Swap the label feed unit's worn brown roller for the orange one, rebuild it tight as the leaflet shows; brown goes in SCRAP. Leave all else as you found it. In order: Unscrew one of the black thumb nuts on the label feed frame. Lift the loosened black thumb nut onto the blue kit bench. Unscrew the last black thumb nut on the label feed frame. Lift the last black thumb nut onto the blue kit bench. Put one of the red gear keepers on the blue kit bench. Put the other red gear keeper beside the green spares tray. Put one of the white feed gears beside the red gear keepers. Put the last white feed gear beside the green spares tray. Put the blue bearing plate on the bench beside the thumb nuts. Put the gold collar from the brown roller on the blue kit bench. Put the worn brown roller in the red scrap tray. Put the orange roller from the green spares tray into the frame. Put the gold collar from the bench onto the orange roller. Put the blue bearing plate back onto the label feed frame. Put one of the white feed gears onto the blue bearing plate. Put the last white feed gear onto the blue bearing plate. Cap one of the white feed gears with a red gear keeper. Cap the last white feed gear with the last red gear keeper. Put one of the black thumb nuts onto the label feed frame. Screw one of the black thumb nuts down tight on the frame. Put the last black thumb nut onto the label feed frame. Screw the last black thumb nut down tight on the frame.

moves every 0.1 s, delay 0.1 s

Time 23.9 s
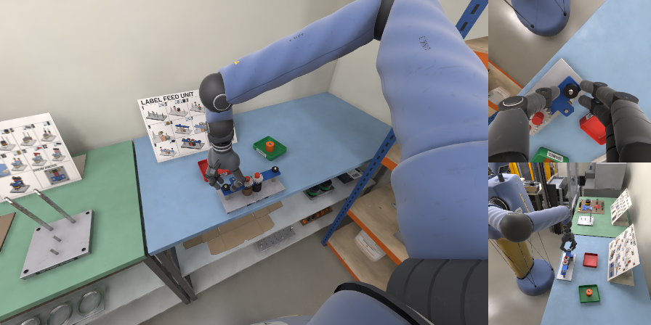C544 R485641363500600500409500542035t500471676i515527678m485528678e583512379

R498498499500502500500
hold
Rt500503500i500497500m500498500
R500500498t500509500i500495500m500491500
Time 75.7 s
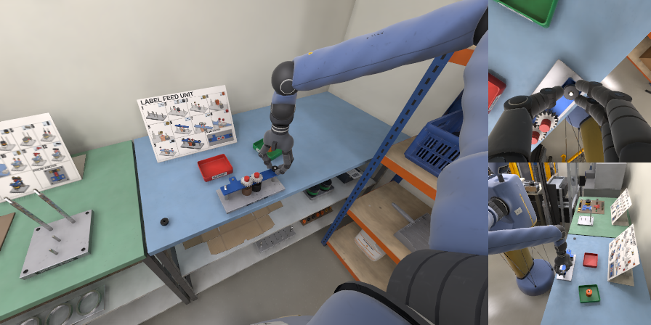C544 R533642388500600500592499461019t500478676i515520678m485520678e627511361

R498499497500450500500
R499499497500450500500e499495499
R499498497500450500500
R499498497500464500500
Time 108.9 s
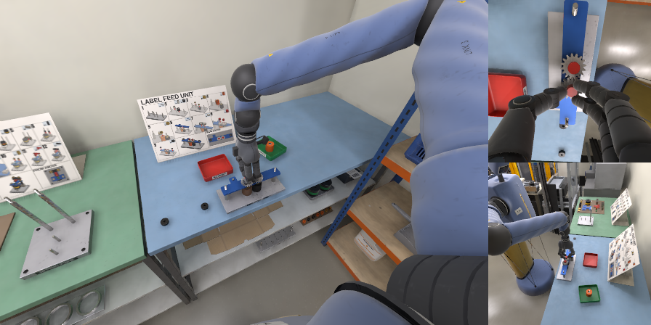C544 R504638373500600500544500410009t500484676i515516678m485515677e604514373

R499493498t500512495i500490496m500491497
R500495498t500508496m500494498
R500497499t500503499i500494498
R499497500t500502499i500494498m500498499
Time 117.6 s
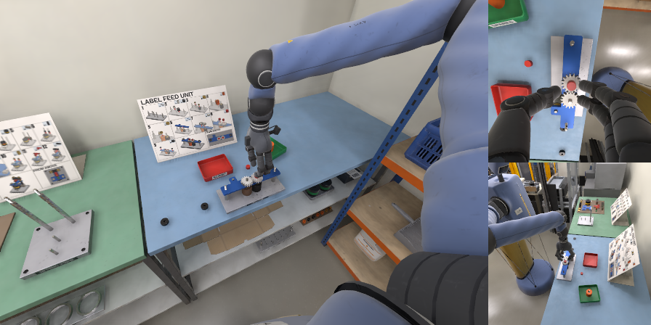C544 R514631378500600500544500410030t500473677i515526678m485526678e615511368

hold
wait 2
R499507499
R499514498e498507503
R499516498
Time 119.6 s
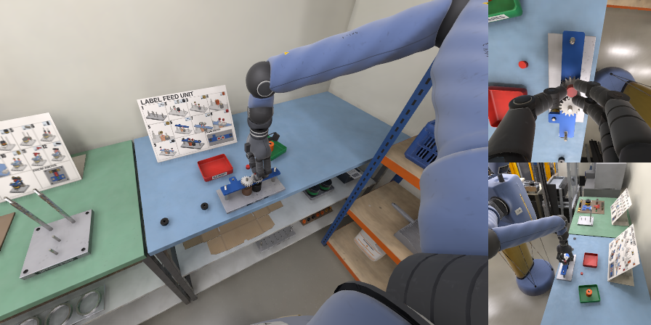C544 R514639377500600500544500410009t500484676i515516677m485515677e614514369

hold
R499499498
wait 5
R500498498
R500496498
R499495498
R499494498
R499493498
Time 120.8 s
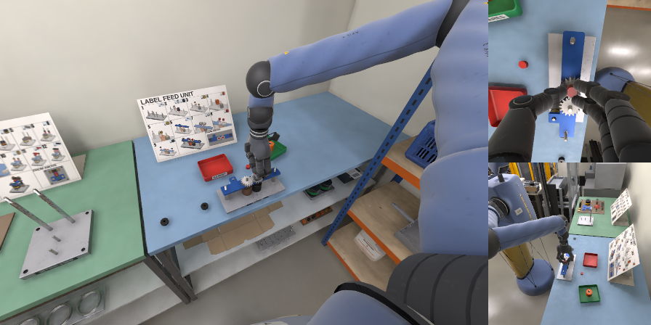C544 R514638377500600500544500410008t500485676i515516677m485514677e614514369

R499492498
R500495499t500509497i500493498m500496499
R500497499
R499498499i500492498
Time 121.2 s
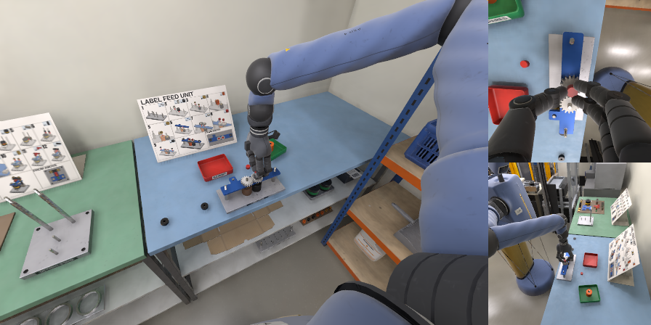C544 R514636377500600500544500410008t500485676i515516678m485515677e614513369

R499498499
hold
hold
R500492503t500506498i500493498m500496499
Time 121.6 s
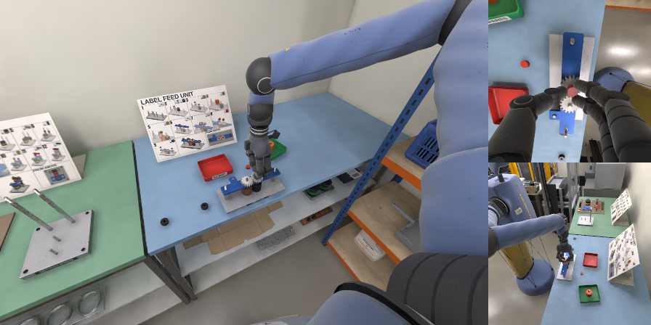C544 R514636377500600500544500410008t500485676i515516678m485515677e614513369

R502486511t500502499i500498499m500499499
R505487526t500500499i500500499m500500499
R508494539t500501500i500500499m500499500e504500498
R509503549t500501500i500499500m500499500e500503501
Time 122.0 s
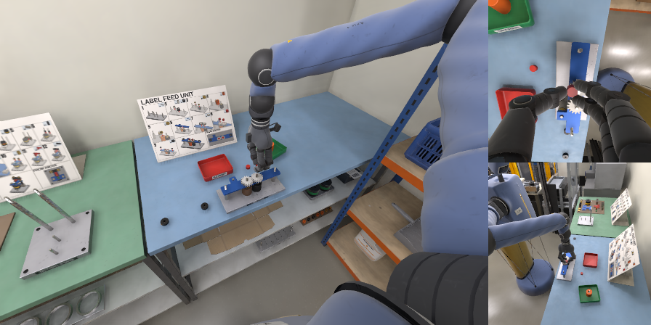C544 R516632385500600500544500410010t500484676i515517678m485516677e616512368

R509510552t500499500i500499500m500502501e498508504
R510519550t500503498i500497499m500500499e495514507
R510525547t500505498i500496498m500498499e493517509
R509534540e490522511
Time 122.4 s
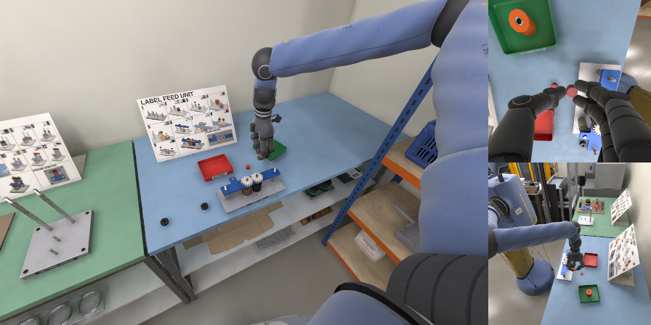C544 R520638407500600499544499410011t500484676i515517678m485517677e614514369

R506539531m500497499e490524511
R503540518e491524510
R501536508i500496499
R501528501m500496499
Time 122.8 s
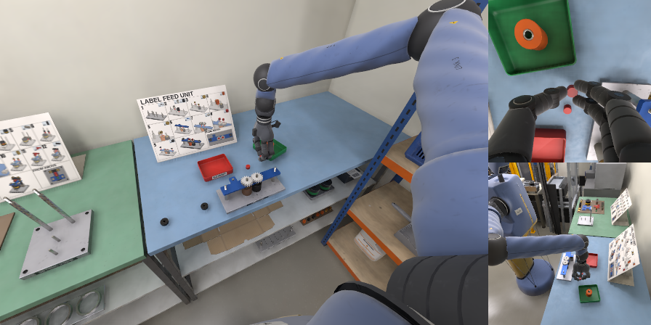C544 R522654418500600499544499410010t500485676i515517678m485517677e610523373

R500519499
R499509498
hold
R499499498
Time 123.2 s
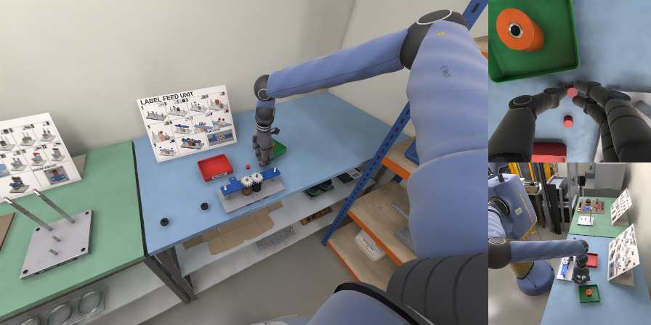C544 R522662419500600500544500410010t500484676i515517678m485516677e609528375

hold
hold
hold
Rt500502499i500498499m500499499
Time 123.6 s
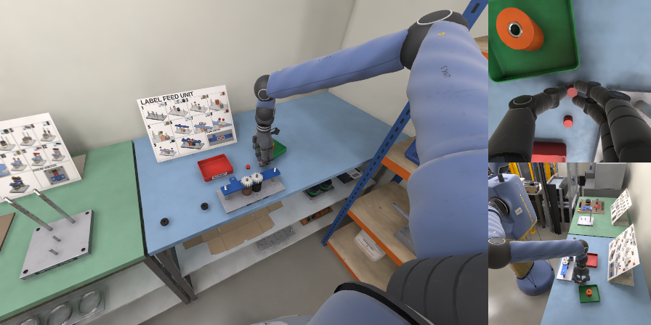C544 R522662419500600500544500410010t500484676i515517678m485516677e609528375

R499498499t500501500i500500501m500500501
R499497499t500498500i500502500m500502500
R499496499t500497500i500503500m500503500
R499489498t500496500i500504500m500504500
R499483498t500491500i500508500m500508500
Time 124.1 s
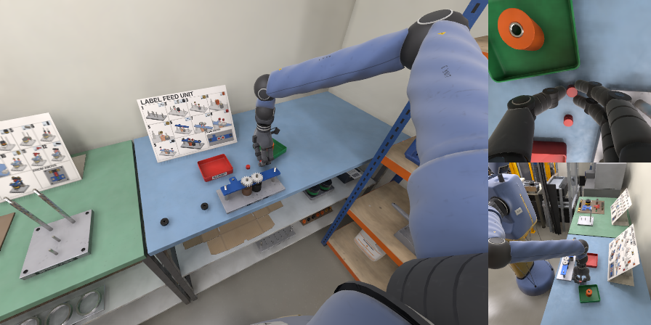C544 R522661419500600500544500410014t500482676i515519678m485518677e609528375

R500485499i500506500m500506500
Rm500504500
Rm500502501
Rt500499500
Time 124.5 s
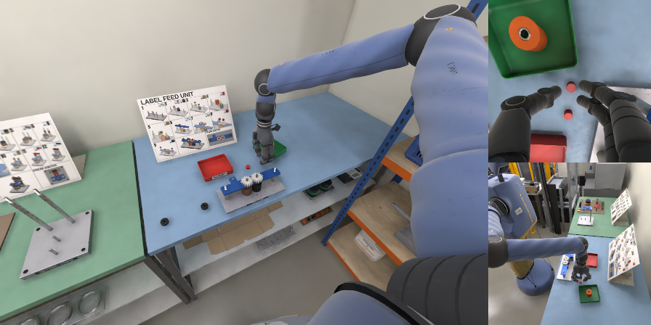C544 R522656419500600500544500410029t500474676i515525678m485524677e610526374

hold
hold
R498487496t500491500i500509500m500508500
R497476493t500487500i500513500m500513500e503488496
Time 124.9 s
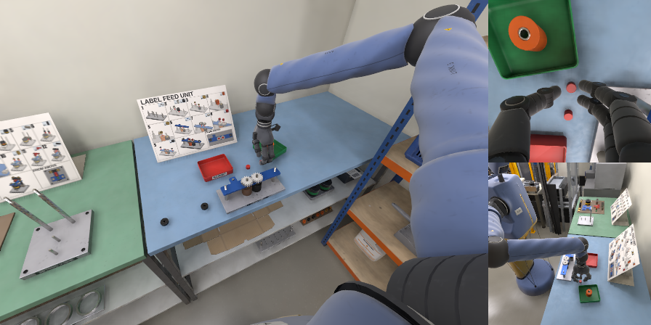C544 R522656419500600500544500410030t500473676i515525678m485526678e610526374

R494465487e504482494
R492460479e504480493
R488459469
R484463461
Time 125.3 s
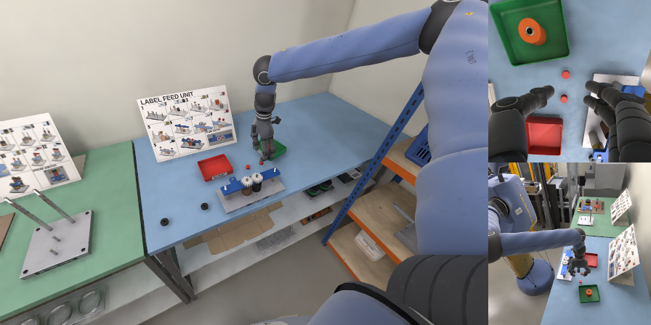C544 R520642412500600500544501410055t500461676i515538678m485538678e612518371

R481472454
R479482449e495490499
R478490447e490493502
R479496448e488497504
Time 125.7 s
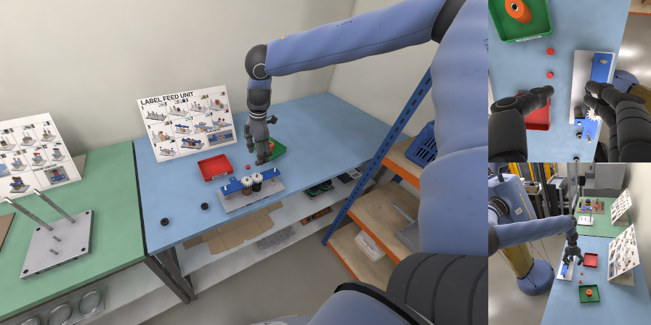C544 R512632393500600501544501410056t500460676i515538678m485538678e612512369

R482499454e489499504
R485500461
R488500471
R492501480
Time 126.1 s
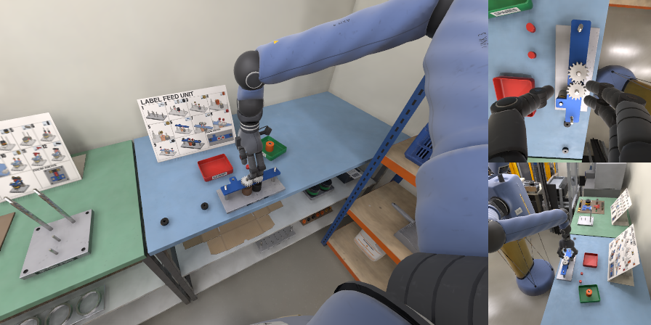C544 R506632376500600501544501410056t500460676i515538678m485538678e607510371

R495501489
R498500495
hold
hold
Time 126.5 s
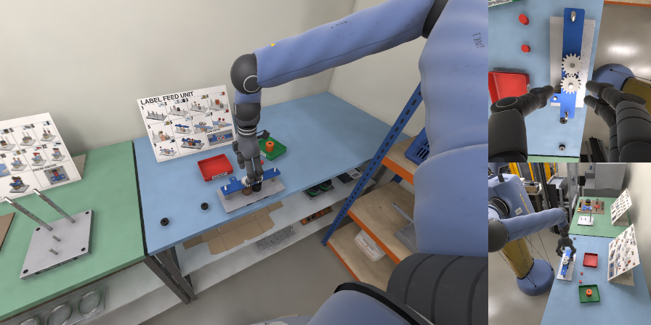C544 R504632372500600500544500410056t500460676i515538678m485538678e605510372

hold
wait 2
R499509498
R499520498
R500523499
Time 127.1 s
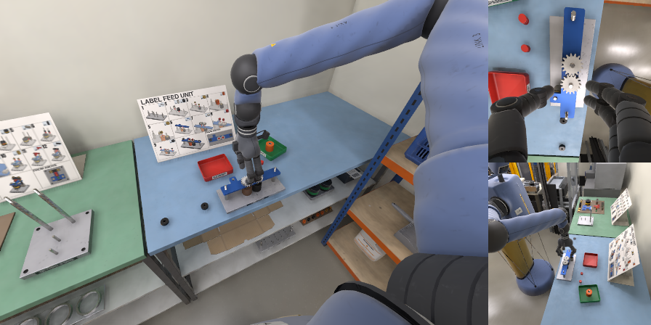C544 R504634372500600500544500410056t500460676i515538678m485538678e605511372

R499518499e498511504
R499510498
hold
hold
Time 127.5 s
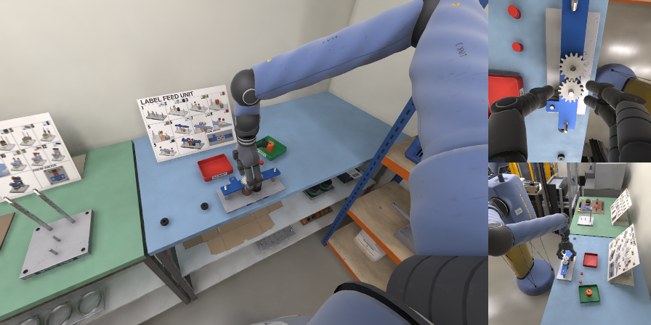C544 R504642372500600500544500410056t500460676i515538678m485538678e603515374

hold
Rt500504500i500496500m500495500
Rt500507500i500494500m500494500
Rt500503499i500497499m500497499
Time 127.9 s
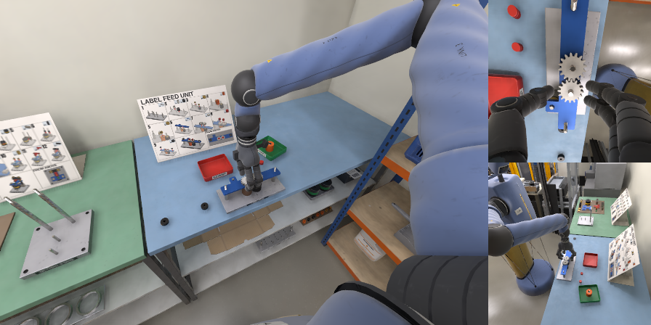C544 R504642372500600500544500410055t500461676i515538678m485538678e603515374

Rt500502500i500498500m500497500
Rt500505500i500495500m500495500
Rt500504500i500496500
Rt500504500i500496500m500495500
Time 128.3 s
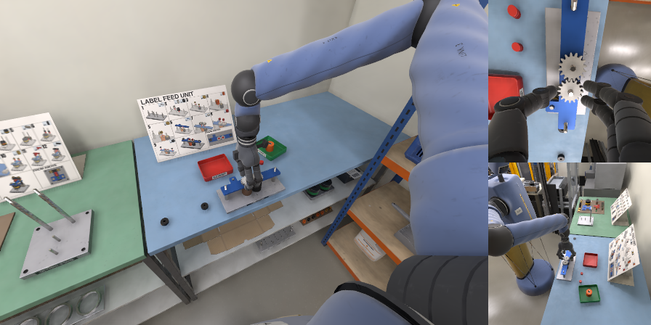C544 R504642372500600500544500410043t500467676i515533678m485532678e603515374

Rt500501500i500499500m500499500
R499500499t500505499i500497499m500497499
Ri500496499m500496499
Rt500507499i500495499m500495499
Rm500495499
hold
R500500499i500494499
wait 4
R499493498
R499485498
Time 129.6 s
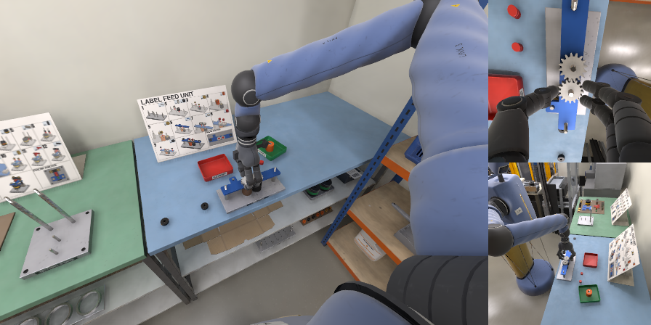C544 R504642372500600500544500410041t500468677i515532678m485530678e604516374

R500481499
R500482499
R499489499
hold
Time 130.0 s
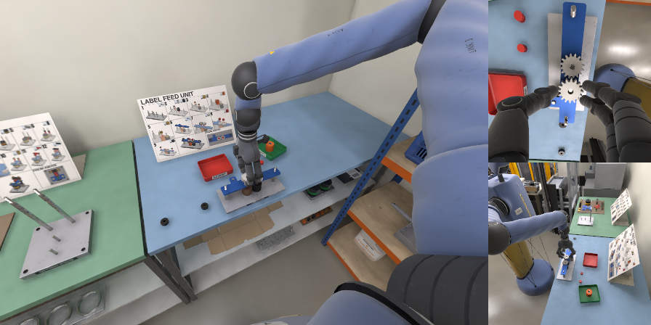C544 R505636372500600500544500410041t500468677i515532678m485530678e605512373

hold
hold
R500492509
R500486522e503495497
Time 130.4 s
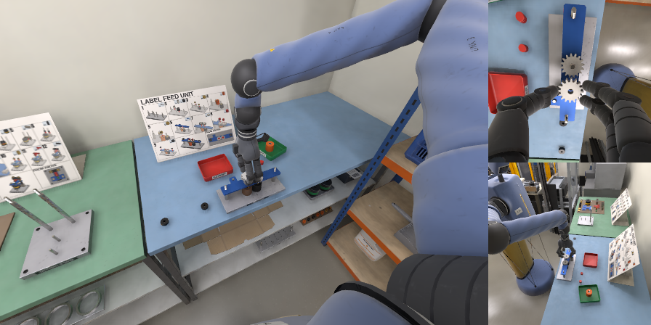C544 R504636372500600500544500410041t500468677i515532678m485530678e605512373

R501488537e502496498
R501497548e499502501
R502511554e495510505
R502523554e490517509
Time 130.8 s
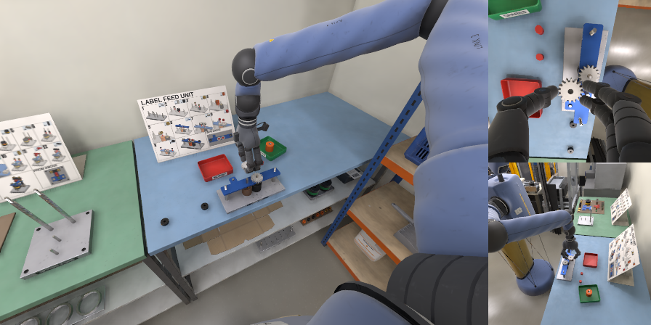C544 R505632387500600500544500410041t500468677i515532678m485530678e605511372

R502533548e489522511
R501539539e490525511
R501539524e491525510
R500535511e493523508
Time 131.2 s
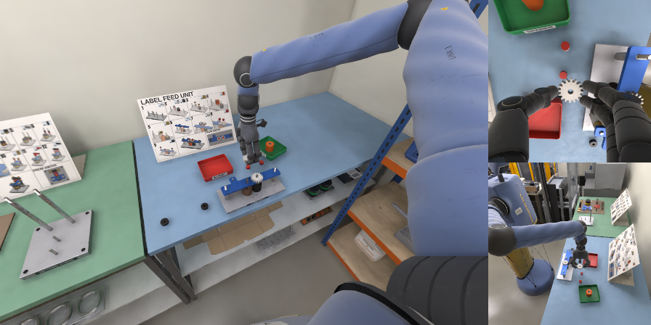C544 R506645407500600498544499410041t500468677i515532678m485530678e600518376

R500527503
R500519499
R500509498
hold
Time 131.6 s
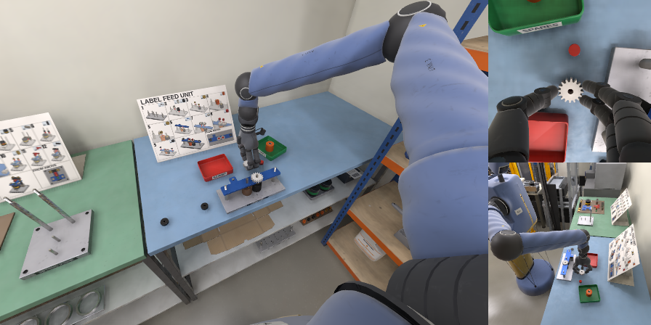C544 R506657411500600499544499410041t500468677i515532678m485530678e598525378

hold
Rt500505498i500497499m500497499
R499499499t500502500i500499500m500499500
R499498499t500499500i500501500m500501500
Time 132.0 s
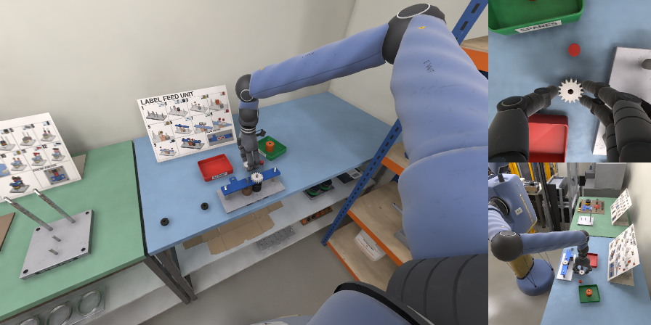C544 R506658411500600500544500410041t500468677i515532678m485530678e598526379

R499496499t500498500i500502500m500502500
R499488498t500496500i500503500m500503500
R500477497t500496500i500504500m500504500
R501465492t500494500i500505500m500507500
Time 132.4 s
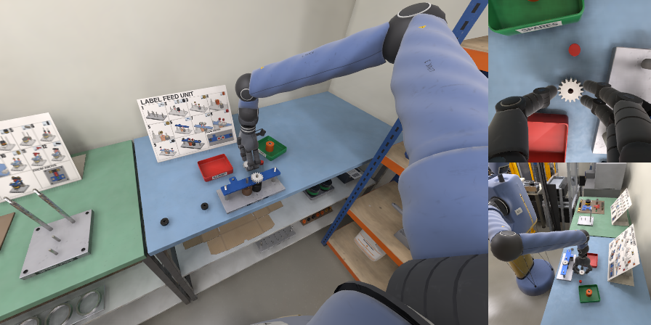C544 R506657411500600500544500410045t500466677i515534678m485532678e598525378

R503458484e510479491
R505456473i500502500e515476488
R508459463e519479486
R510469455e521487487
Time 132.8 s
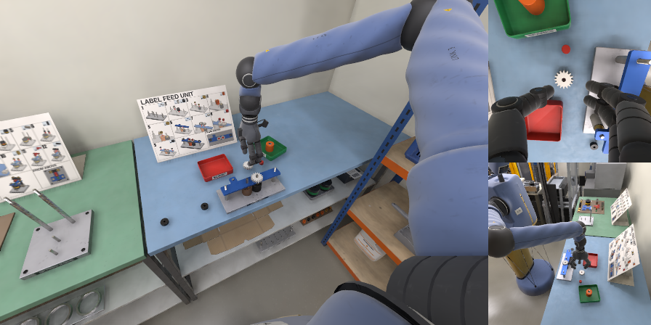C544 R507641404500600500544501410056t500460677i515538678m485538678e604516374

R511480451e521492488
R510490454e517497491
R509497460e513502494
R506500470e510503496
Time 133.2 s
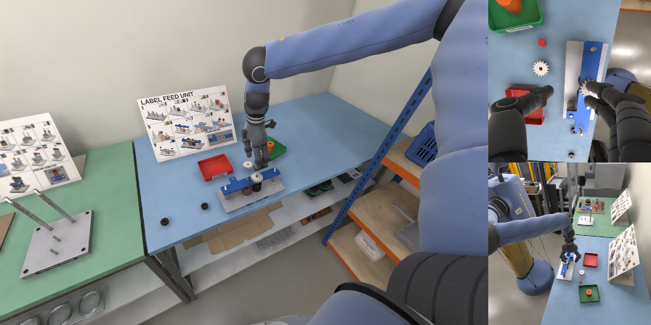C544 R512632386500600501544501410057t500460677i515538678m485539678e612511369

R504501479e505504498
R502501489e504503499
R500500495
hold
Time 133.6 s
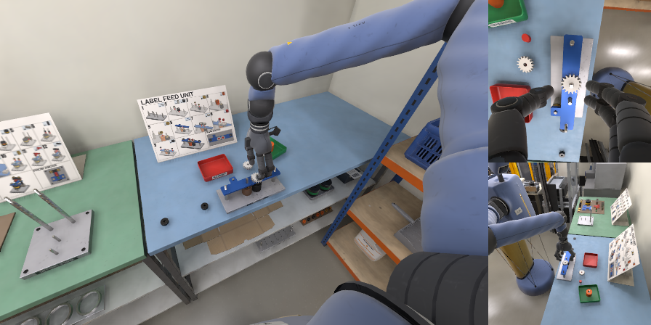C544 R514633377500600501544501410057t500460677i515538678m485539678e615511368

hold
hold
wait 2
R499509499
R500519499
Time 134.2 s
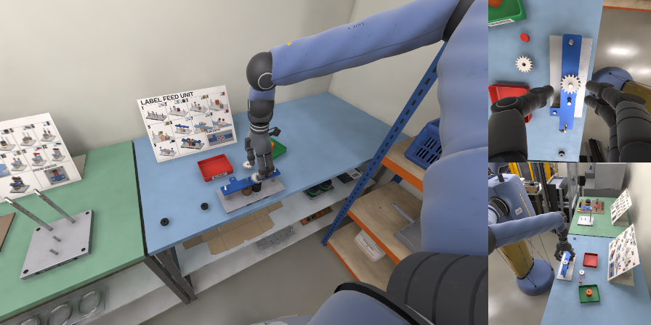C544 R514633377500600500544500410057t500460677i515538678m485539678e615511368

R500523499
R499519499
R499510498
hold
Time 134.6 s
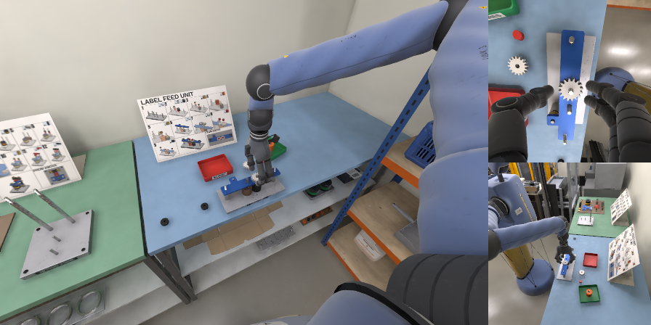C544 R514641377500600500544500410057t500460677i515538678m485539678e614517370

hold
hold
Rt500505500i500496500m500495500
Rt500508500i500494500m500493500
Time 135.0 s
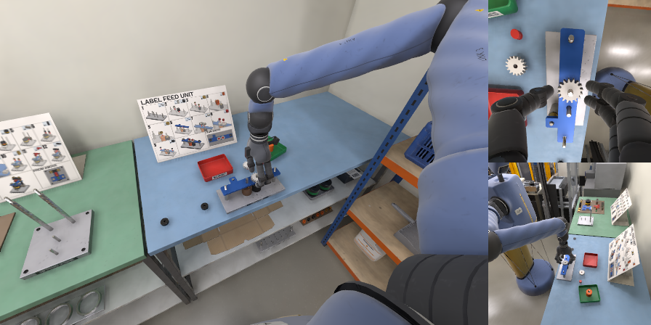C544 R514642377500600500544500410057t500460677i515538678m485539678e614517371

R499500499t500504499i500497499m500497499
Rt500503500i500497500m500497500
Rt500505500i500495500m500494500
Rt500505500i500496500m500495500
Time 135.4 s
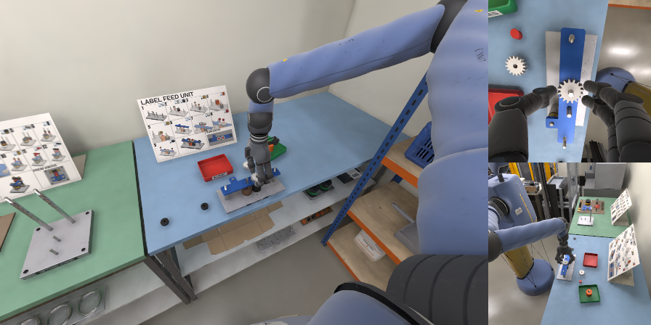C544 R514643377500600500544500410046t500465676i515534678m485534678e614517371

Ri500495500m500495500
Ri500499500m500498499
Rt500505498i500497499m500496499
Rt500507498i500496499m500495499
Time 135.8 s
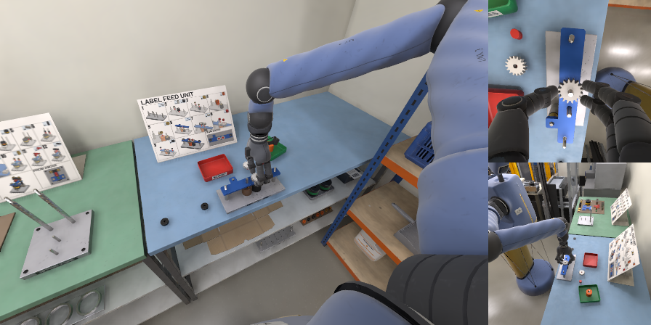C544 R514643377500600500544500410041t500468677i515532678m485531678e614517371

Rt500507498i500495499
Rm500494499
hold
R500499499
hold
R499499499
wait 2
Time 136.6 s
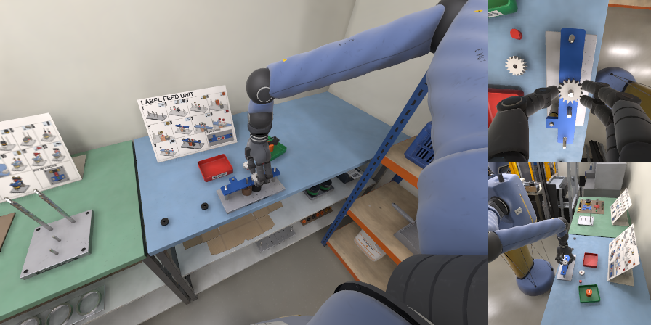C544 R514643377500600500544500410040t500469676i515531678m485531678e614517371

R499492499
R499485499e503491496
R499481499
R499482499
R500488499
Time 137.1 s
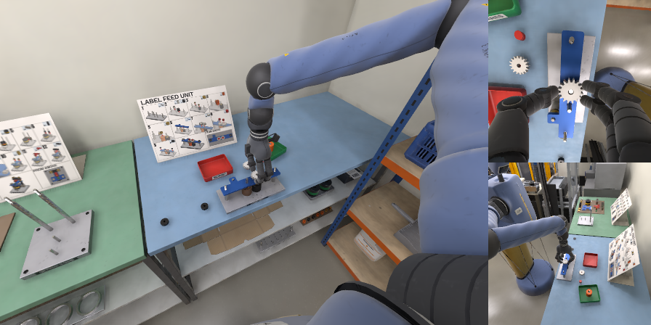C544 R514638377500600500544500410040t500469676i515531678m485531678e614514369

hold
hold
R499499498
hold
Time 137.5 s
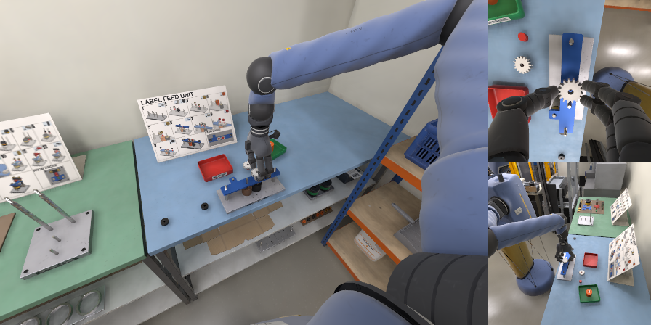C544 R514636377500600500544500410040t500469676i515531678m485531678e615513369

hold
R502492510
R504486524
R508489540
